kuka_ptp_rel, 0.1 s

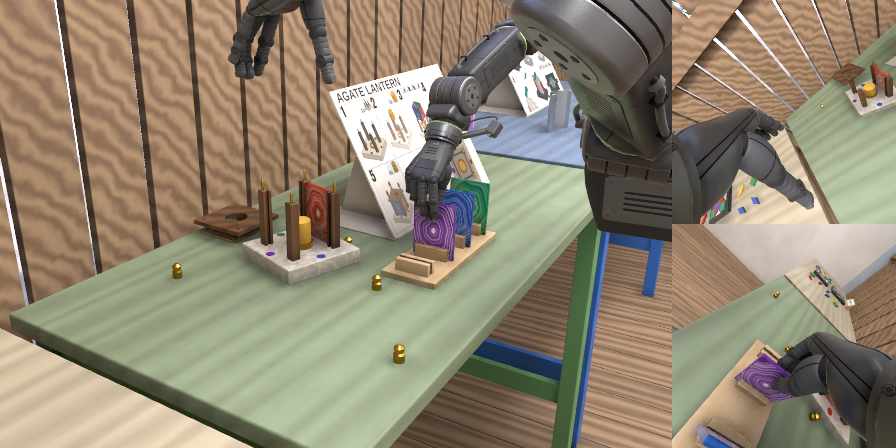R joints 108 48 -122 126 97 -34 -13, 385 -76 96, -1 -4 -100, 12 99 -4, 3, tips 13 32 106, 20 47 106, 5 47 106, -8 34 56, -18 33 50. L joints 5 115 26 116 109 -72 30, 422 319 384, 0 0 -100, -100 10 0, 81, tips 13 10 103, 18 -89 104, 3 -90 105, -11 -90 102, -24 -88 86. Torso joints 731. Base. Camera 30 973 502, 43 -83 -36, -89 -46 -1

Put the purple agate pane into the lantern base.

R: PTP_REL {A1 0.84, A2 0.36, A3 0.75, A4 0.30, A5 1.29, A6 -0.97, A7 -0.29}
R: GRIP(0.5)
R: SET_thumb({thumb_x 0.0, thumb_y -1.5, thumb_z -0.6})
